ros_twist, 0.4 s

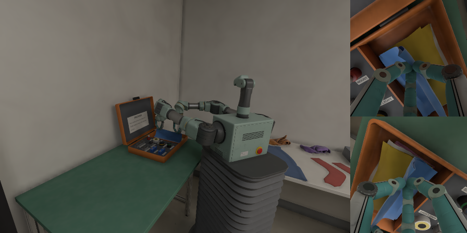R 552 145 104, 9 0 -100, -66 75 -6, 0, tips 0 -14 145, 6 1 147, -4 1 147. L 689 264 103, 16 1 -99, 66 -74 10, 2, tips 0 16 144, 4 1 147, -6 1 147. Base. Camera -607 678 622, 88 -38 -28, -39 -92 4

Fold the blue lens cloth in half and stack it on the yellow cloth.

right_twist: {linear: {x: 0.015, y: -0.019, z: -0.021}, angular: {x: -0.04, y: -0.04, z: 0.03}}
right_gripper: {position: 0.010}
right_thumb: {thumb_x: 0.000, thumb_y: 0.000, thumb_z: 0.000}
right_index: {index_x: 0.000, index_y: 0.000, index_z: 0.000}
right_middle: {middle_x: 0.000, middle_y: 0.000, middle_z: 0.000}
left_twist: {linear: {x: 0.015, y: -0.018, z: -0.019}, angular: {x: -0.04, y: -0.03, z: 0.00}}
left_gripper: {position: 0.014}
left_thumb: {thumb_x: 0.000, thumb_y: 0.000, thumb_z: 0.000}
left_index: {index_x: 0.000, index_y: 0.000, index_z: 0.000}
left_middle: {middle_x: 0.000, middle_y: 0.000, middle_z: 0.000}
cmd_vel: {linear: {x: 0.000, y: 0.000}, angular: {z: 0.000}}
